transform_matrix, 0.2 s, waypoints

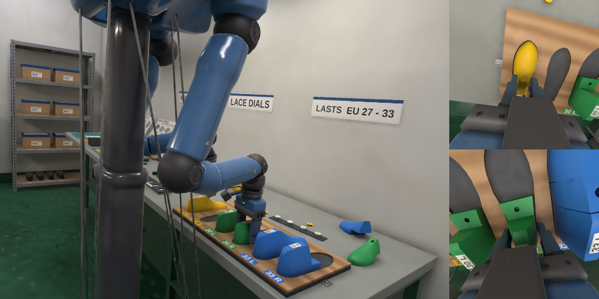R 229 -168 37, -1 1 -100, -3 -100 -1, 58. L 273 120 88, 15 -1 -99, 0 -100 1, 28. Base. Camera -384 -830 436, 59 79 -15, 80 -59 9
right matrix: 0.999 -0.034 -0.007 0.229 -0.034 -0.999 0.008 -0.168 -0.007 -0.008 -1.000 0.037; gripper: 0.058
left matrix: 0.989 -0.003 0.146 0.273 -0.002 -1.000 -0.010 0.120 0.146 0.010 -0.989 0.088; gripper: 0.028
base: 0.000 0.000 0.000

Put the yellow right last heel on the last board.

right matrix: 0.999 -0.034 -0.007 0.229 -0.034 -0.999 0.009 -0.168 -0.007 -0.009 -1.000 0.073
left matrix: 0.986 0.093 0.138 0.285 0.094 -0.996 -0.006 0.126 0.137 0.019 -0.990 0.113; gripper: 0.058
